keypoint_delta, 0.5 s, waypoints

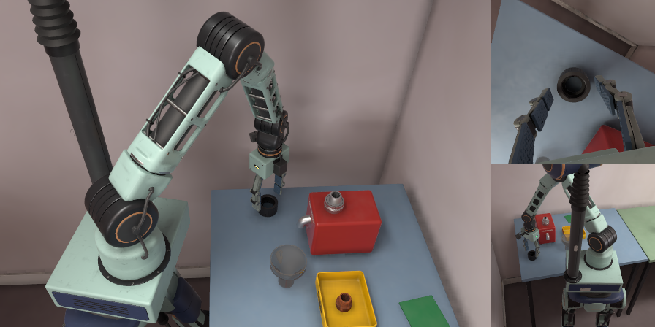R 63 990 882, 0 100 1, 72 -1 69, 76. Base. Camera 1049, 0 70 72, 100 0 0

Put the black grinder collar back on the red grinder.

R500529501501499501501499501 B500500500
